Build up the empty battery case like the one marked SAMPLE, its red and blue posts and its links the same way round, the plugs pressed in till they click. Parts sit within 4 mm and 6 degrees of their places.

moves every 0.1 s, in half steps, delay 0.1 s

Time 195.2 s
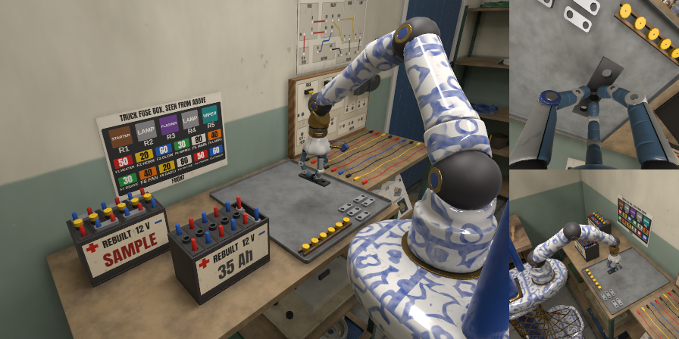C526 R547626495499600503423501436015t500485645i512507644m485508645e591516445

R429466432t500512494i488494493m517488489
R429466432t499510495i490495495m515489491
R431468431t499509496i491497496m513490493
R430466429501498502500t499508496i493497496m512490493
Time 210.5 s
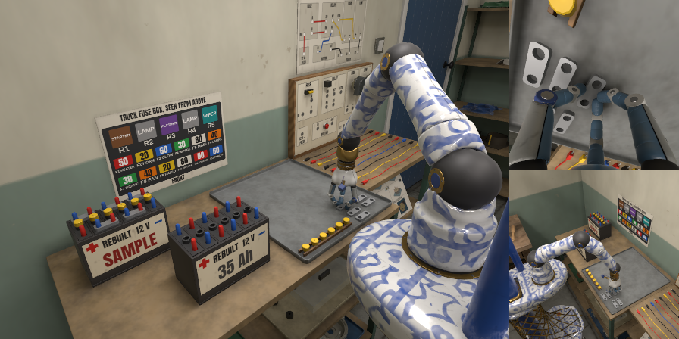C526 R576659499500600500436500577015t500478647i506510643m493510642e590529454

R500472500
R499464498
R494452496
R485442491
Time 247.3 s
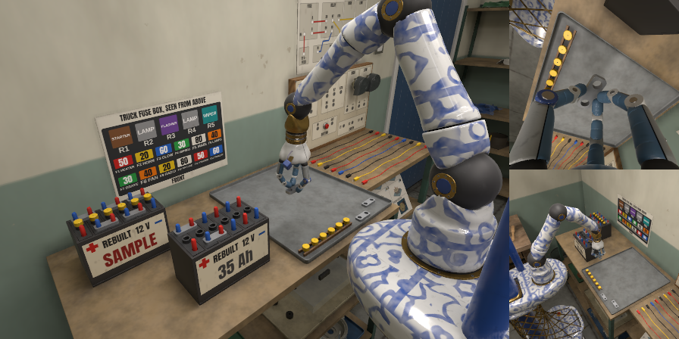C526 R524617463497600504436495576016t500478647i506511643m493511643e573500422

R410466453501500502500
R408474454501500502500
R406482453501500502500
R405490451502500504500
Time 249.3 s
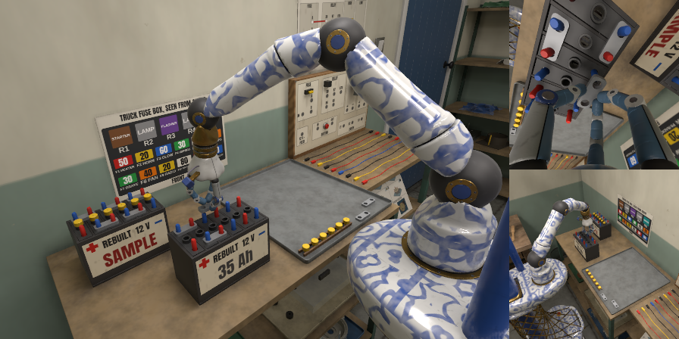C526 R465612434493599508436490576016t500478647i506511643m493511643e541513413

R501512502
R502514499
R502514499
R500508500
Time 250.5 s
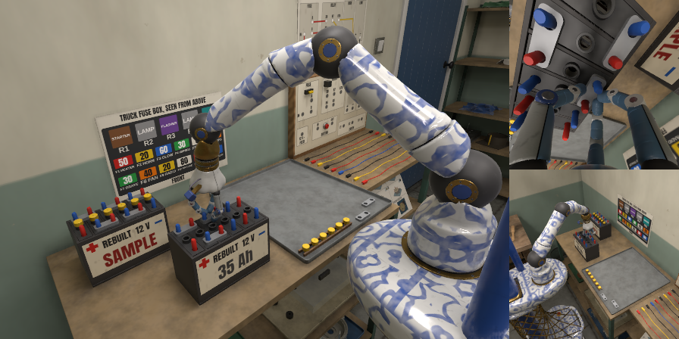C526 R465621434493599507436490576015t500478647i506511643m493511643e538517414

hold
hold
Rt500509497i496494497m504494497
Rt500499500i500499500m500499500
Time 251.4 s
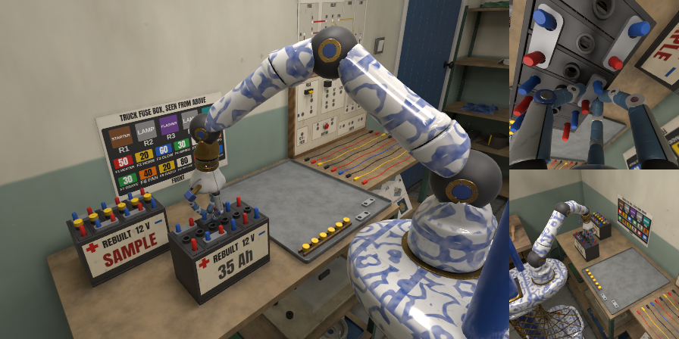C526 R465621434493599507436490576019t500477646i508512643m492512643e538517414

Rt500492501i512502503m488502503
Rt500492501i512501503m489501503
Rt500494501m492500502
R500494500t500494501i505500501
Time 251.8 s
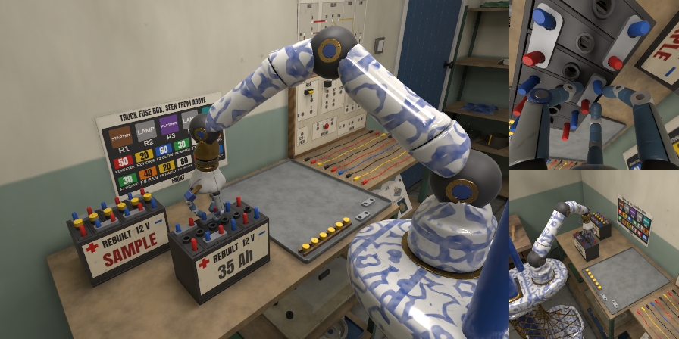C526 R465621434493599507436490576032t500472646i517514645m483514645e538517414

R500478500497500499500m497500501
R500462500493500494500t500501500
R501454502490500487500t500505500
R499464503490500487500
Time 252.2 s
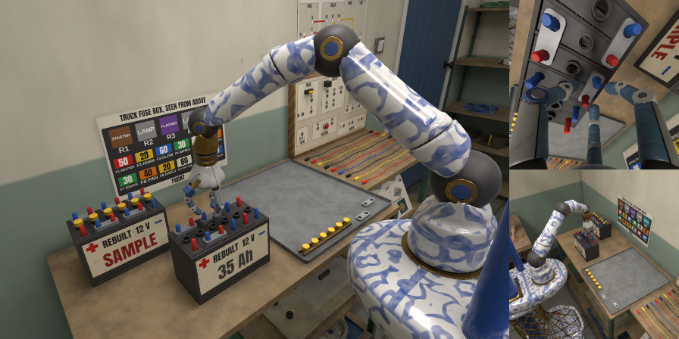C526 R465616434494600505436492576042t500467647i523514647m477514647e539516414

R498484501
hold
Rt500501500
hold
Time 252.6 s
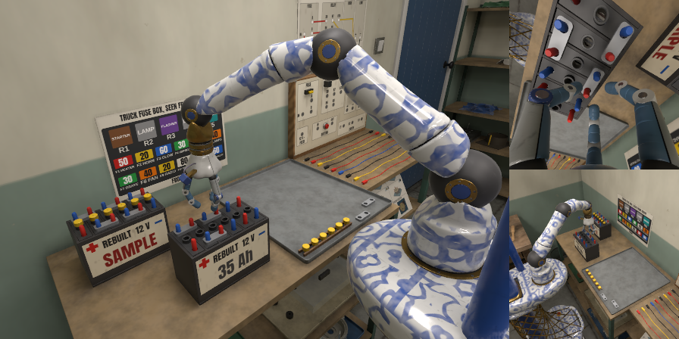C526 R465611434500600501435499576039t500472647i523514647m476514647e538518415

R514500507t500499500i502501500m498501500
R538498520
R562496533
R579496543
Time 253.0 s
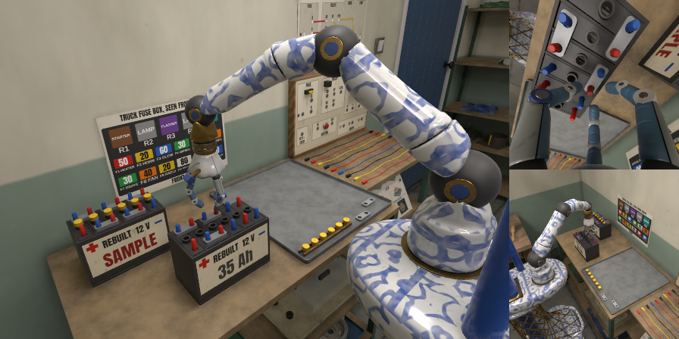C526 R469612436500600501436499576041t500471647i525514647m475514647e541516416

R588498548
R591498549
R591498549
R591500549
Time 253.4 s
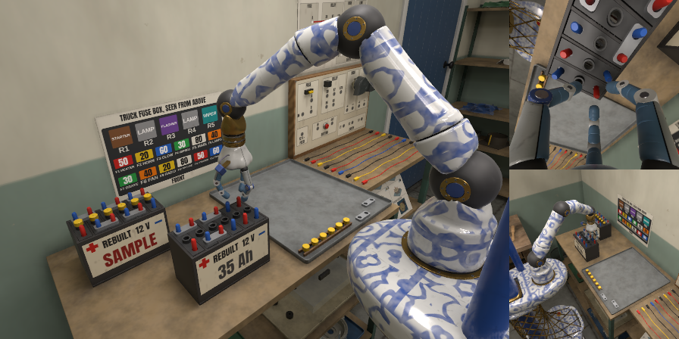C526 R487611446499600501435499576043t500471647i525515647m475515647e553508418

R591504549
R590512547
R588520548
R585528547e540498524
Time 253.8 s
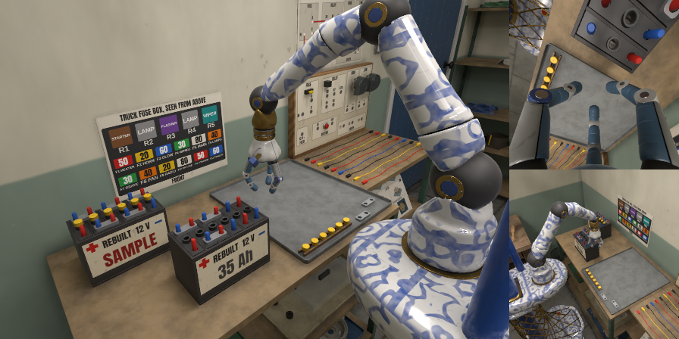C526 R505612455499600501435499576043t500471647i525515647m475515647e564503420

R585534547
R585536547
R584536545
R584538545
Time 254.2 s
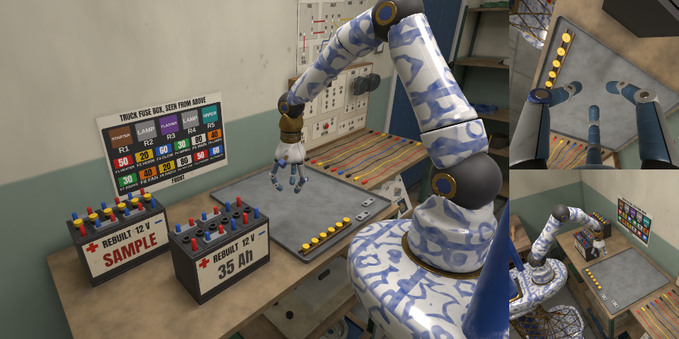C526 R526619466500600500435500576043t500471647i525515647m475515647e572503426

R584538545
R583536546
R584536545
R584536545
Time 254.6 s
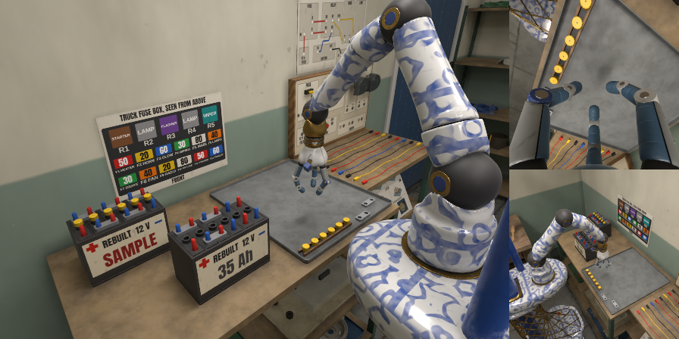C526 R545628476500600500435500576043t500471647i525515647m475515647e579506432

R583536546502502499500
R583536546
R584536545
R584536545
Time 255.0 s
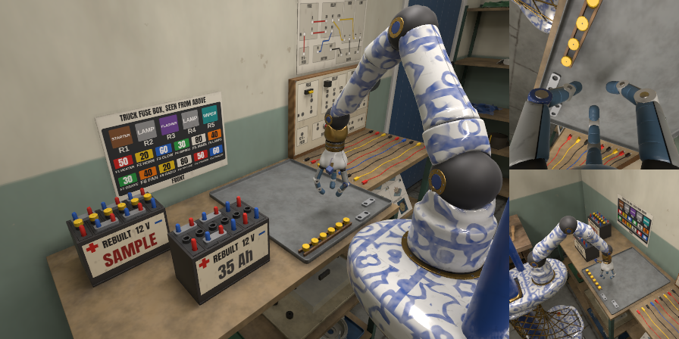C526 R563636486500600500436500577043t500471647i525515647m475515647e587511440

R584538545
R584536545
R584536545
R583536546
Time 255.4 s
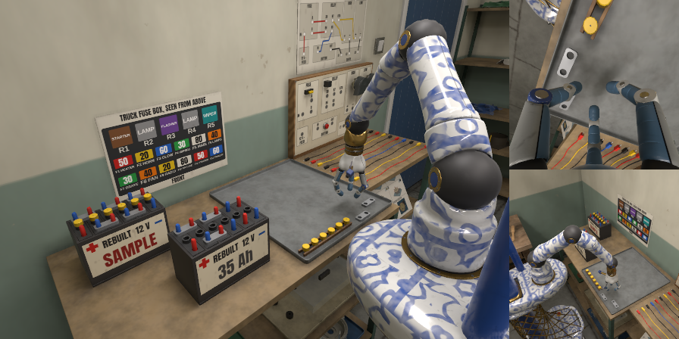C526 R582644496500600500436500577043t500471647i525515647m475515647e597518447

R574534541e549542521
R561528531
R541516521
hold
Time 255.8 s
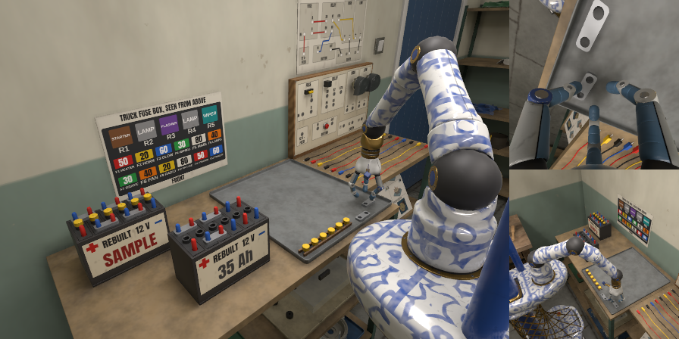C526 R598652504500600499436501577043t500471647i525515647m475515647e607527452

R503500501
hold
hold
R499516494
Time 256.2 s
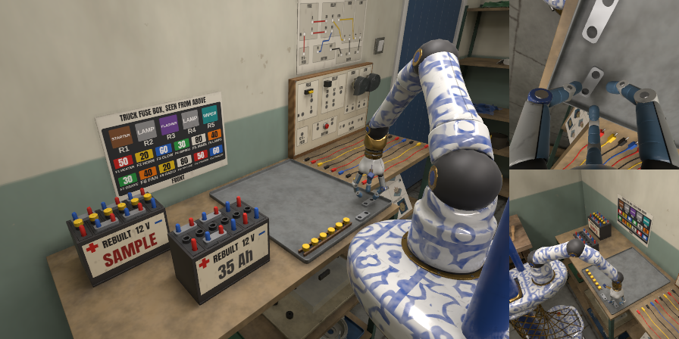C526 R600652505500600500436500577043t500471647i525515647m475515647e609528452

R499530489501500502500
R501532493
R501528497
R500516500
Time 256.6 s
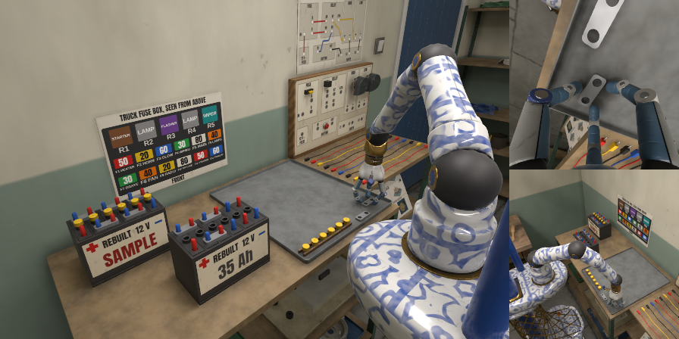C526 R600657504499600500436499577043t500471647i525515647m475515647e609531454

hold
hold
Rt500506500i495497500m505497500
Rt500511500i490494500m510494500
Rt500512500i489494500m511494500
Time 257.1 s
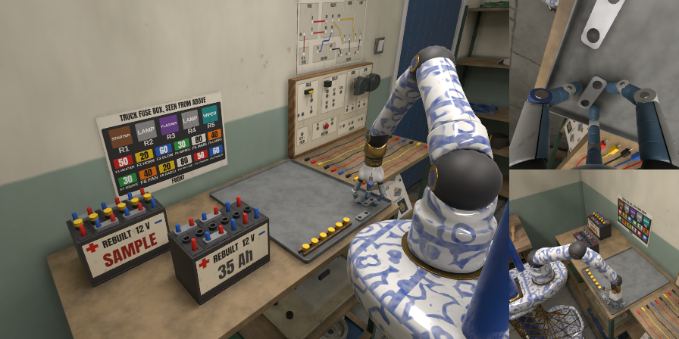C526 R600659504500600500436500577041t500472647i525514647m475514647e609532455

Rt500507500m511493500
Rt500505498i496496498m504496498
Rt500511494i490491493m509492493
Rt500518491i484488489m516488489
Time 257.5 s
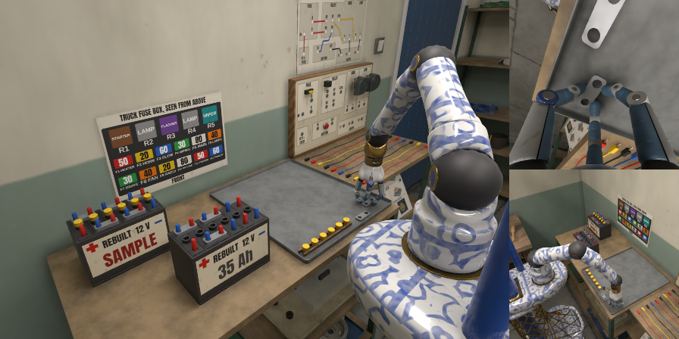C526 R601659504500600500436500577027t500477648i517512648m483512648e609532454

Rt500519491i482487488m518487488
Rm514489491
Ri493489494m507489494
R499502498
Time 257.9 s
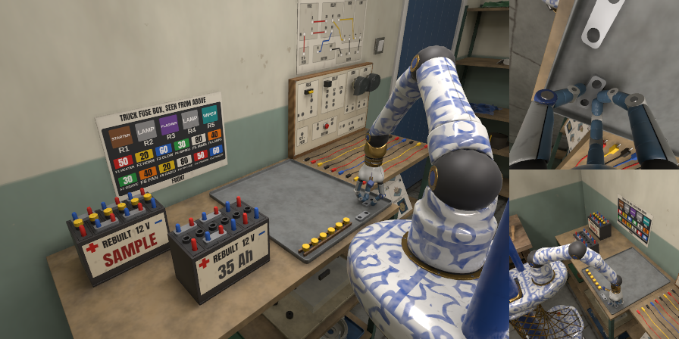C526 R600659504500600501436499577015t500477647i507510642m493510642e609532454

R499498498
R499492498i495488495m505488495
R500484500i492489494m508489494
R500474500
R500468500
